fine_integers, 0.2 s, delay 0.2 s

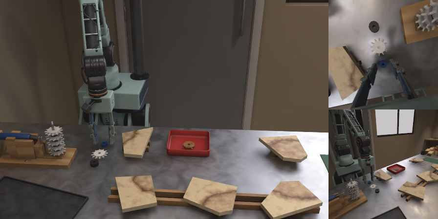R 375 88 32, 0 0 -100, 5 -100 0, 46. Camera 1420 468 743, -87 -13 -48, -14 99 -2
37496,8764,3201,31366,807,72,4557

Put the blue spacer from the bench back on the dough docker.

37440,8795,2392,31367,804,82,4560
